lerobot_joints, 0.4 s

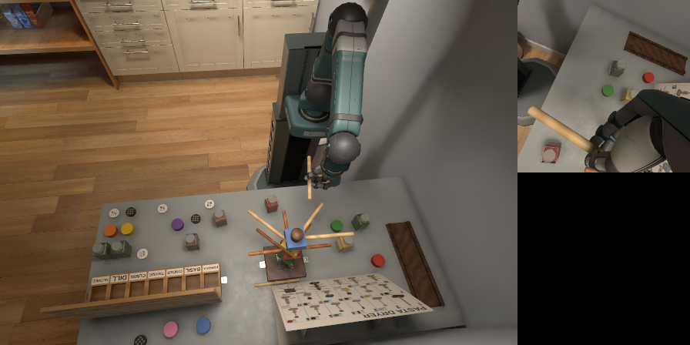R joints 13 10 102 73 -81, 441 -118 355, -29 -55 -79, 24 75 -61, 6, tips 16 35 125, 22 56 126, 5 56 125. Torso joints 696. Base. Camera 843 -357 1115, -50 9 -86, 12 99 3
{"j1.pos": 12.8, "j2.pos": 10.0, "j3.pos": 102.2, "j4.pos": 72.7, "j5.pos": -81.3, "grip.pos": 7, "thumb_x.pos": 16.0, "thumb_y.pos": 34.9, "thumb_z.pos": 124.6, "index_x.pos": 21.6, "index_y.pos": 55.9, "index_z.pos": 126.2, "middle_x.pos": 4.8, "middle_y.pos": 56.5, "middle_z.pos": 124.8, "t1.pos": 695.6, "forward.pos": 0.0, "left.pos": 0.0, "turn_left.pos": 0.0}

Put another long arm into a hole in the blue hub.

{"j1.pos": 18.7, "j2.pos": 25.1, "j3.pos": 88.2, "j4.pos": 78.0, "j5.pos": -97.7, "grip.pos": 0, "thumb_x.pos": 19.4, "thumb_y.pos": 54.9, "thumb_z.pos": 117.5, "index_x.pos": 20.1, "index_y.pos": 41.9, "index_z.pos": 120.4, "middle_x.pos": 4.7, "middle_y.pos": 51.9, "middle_z.pos": 122.6, "t1.pos": 695.7, "forward.pos": 0.0, "left.pos": 0.0, "turn_left.pos": 0.0}
